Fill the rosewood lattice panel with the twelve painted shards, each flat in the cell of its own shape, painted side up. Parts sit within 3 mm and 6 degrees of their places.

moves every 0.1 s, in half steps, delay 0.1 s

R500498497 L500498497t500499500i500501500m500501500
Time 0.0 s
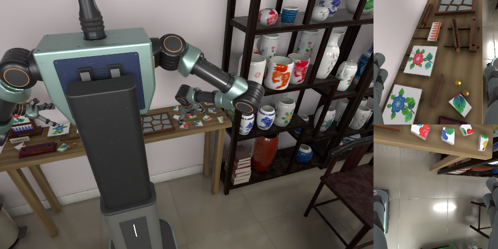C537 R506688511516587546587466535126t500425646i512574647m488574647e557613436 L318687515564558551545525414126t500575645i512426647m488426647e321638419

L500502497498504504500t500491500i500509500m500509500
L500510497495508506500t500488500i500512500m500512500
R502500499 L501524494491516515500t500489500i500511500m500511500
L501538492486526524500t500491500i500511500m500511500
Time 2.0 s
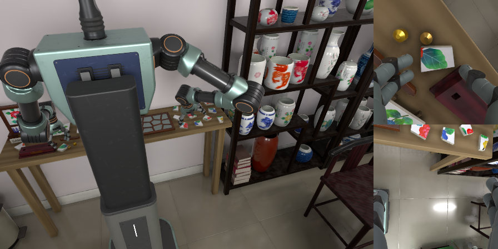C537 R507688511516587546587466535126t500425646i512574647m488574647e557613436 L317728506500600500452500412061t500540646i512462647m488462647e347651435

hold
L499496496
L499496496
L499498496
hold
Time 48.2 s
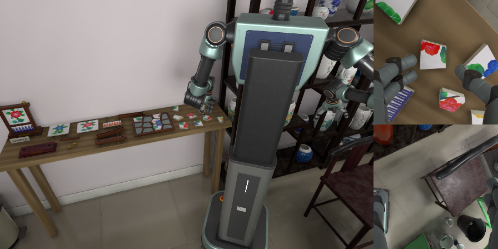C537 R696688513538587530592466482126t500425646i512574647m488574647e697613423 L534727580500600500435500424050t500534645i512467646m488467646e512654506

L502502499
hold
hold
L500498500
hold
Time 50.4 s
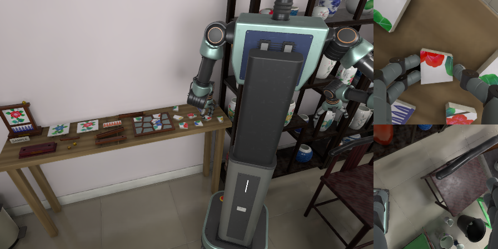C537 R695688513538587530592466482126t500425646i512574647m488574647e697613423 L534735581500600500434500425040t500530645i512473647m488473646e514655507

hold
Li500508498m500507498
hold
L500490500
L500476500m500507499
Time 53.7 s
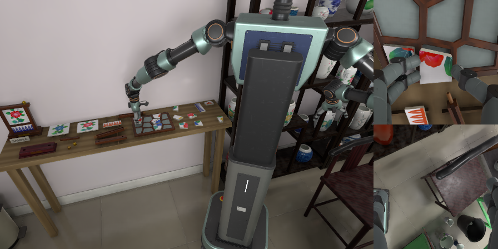C537 R695688513538587530592466482126t500425646i512574647m488574647e697613423 L420727559500600501512501401038t500528645i512473646m488473646e463617515

L502514493514496502500
L502510496t500493499i500506499m500506499
Lt500498500i500502500m500502500
Lt500501500i500499500m500499500
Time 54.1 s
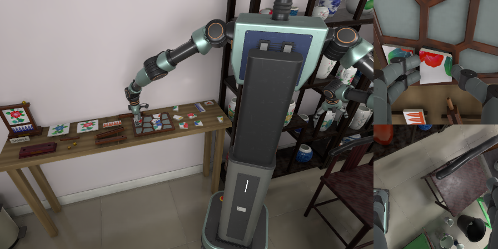C537 R695688513538587530592466482126t500425646i512574647m488574647e697613423 L420729559499600509514509401039t500529645i512473646m488473646e464618513

Lt500502500i500498500m500498500
Lt500502500i500497500m500497500
hold
Lm500498500
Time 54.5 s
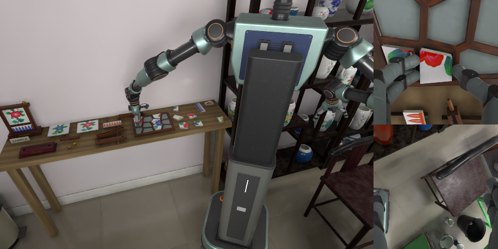C537 R695688513538587530592466482126t500425646i512574647m488574647e697613423 L420729559499600509514509401043t500531645i512470647m488470647e464618513

Lt500501500i500499500
Li500499500
Lt500501500
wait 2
L502484499t500504500i500496500m500496500
L507470502
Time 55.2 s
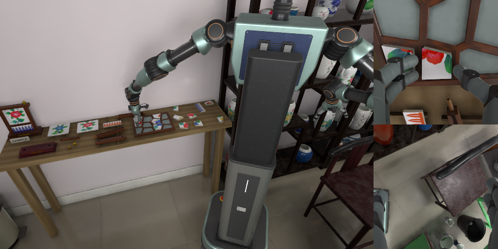C537 R695688513538587530592466482126t500425646i512574647m488574647e697613423 L420729559499600509514509401046t500532645i512469647m488469647e463617513

L531464511500498500500
L567466521499496498500t500502500
L599478530497492500500
L617490536497488500500
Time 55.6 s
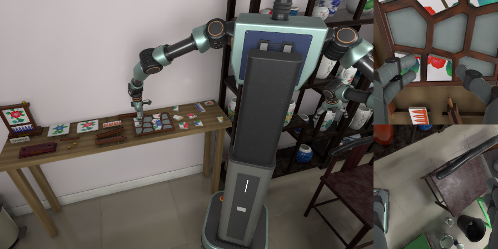C537 R695687513538587530592466482126t500425646i512574647m488574647e697613423 L429722562499600508516508402053t500536645i512466647m488466647e457604512

L625496540496484498500
L627498541496482498500
L625500540496482498500
L625498540496484498500
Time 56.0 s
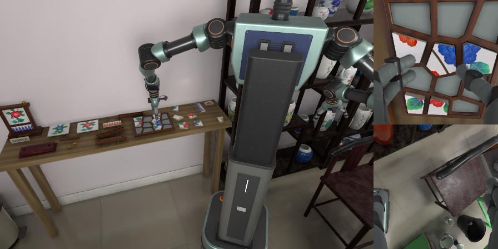C537 R695688513538587530592466482126t500425646i512574647m488574647e697613423 L456722571498600505527505404054t500536645i512465647m488465647e459608512

L619500539497484500500
L620502541497484500500
L625506540498484497500
L622510540498486497500
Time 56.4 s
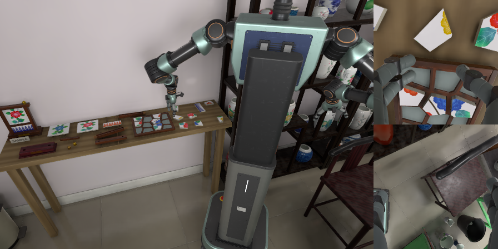C537 R695688513538587530592466482126t500425646i512574647m488574647e697613423 L482722580499600502538503408054t500536645i512465647m488465647e471628510

L608514535497486500500
L588516528497488500500
L563516519499492498500
L536512510499496498500
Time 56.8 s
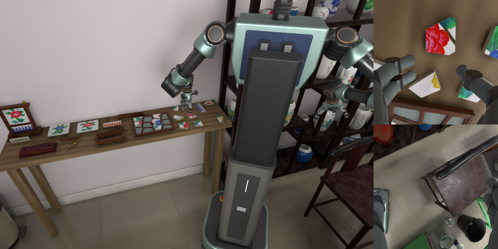C537 R695688513538587530592466482126t500425646i512574647m488574647e697613423 L504726587500600500547500412054t500536645i512465647m488465647e488643513

L516508505
hold
L499500498
hold
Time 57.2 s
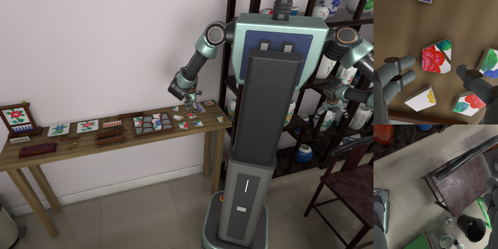C537 R695688513538587530592466482126t500425646i512574647m488574647e697613423 L507727588500600500548500412054t500536645i512465647m488465647e491645514

hold
hold
L499512498
L498526497
L498532497
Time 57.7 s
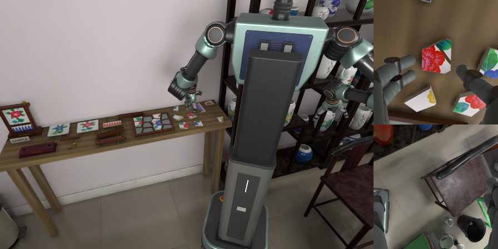C537 R695688513538587530592466482126t500425646i512574647m488574647e697613423 L507729588500600500548500412054t500536645i512465647m488465647e492646514

L500530497t500496500i500504500m500504500
L502520499t500495500i500505500m500505500
L500510500i500505500m500505500
Lt500495500i500505500m500505500
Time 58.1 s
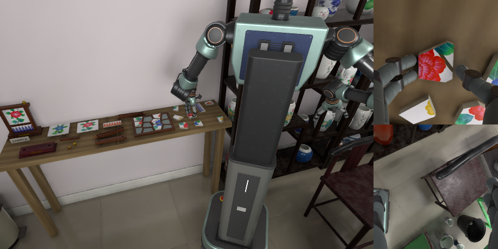C537 R695688513538587530592466482126t500425646i512574647m488574647e697613423 L507735588500600500548500412047t500533645i512469647m488468647e495647515

L499500498t500499500i500505500m500505500
Li500501500m500501500
Lt500496499i500503499m500503499
Lt500491498i500505499m500505499
Lt500489497i500507498m500507498
hold
Lt500490498i500508498m500508498
L500498500
L500486500
